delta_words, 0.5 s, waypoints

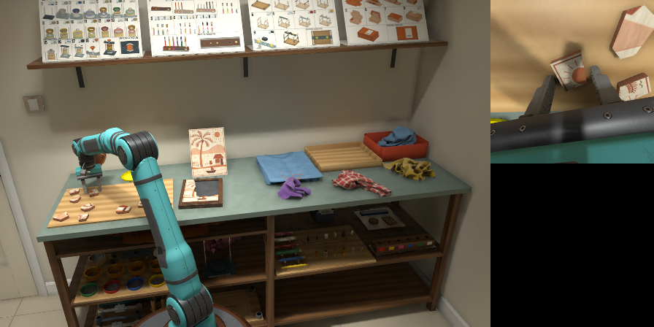R -753 875 1649, 0 100 0, -93 0 -36, 53. Base. Camera 905, -1 42 91, 100 3 0

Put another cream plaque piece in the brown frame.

R right 1 up 13 close 22 B500500500
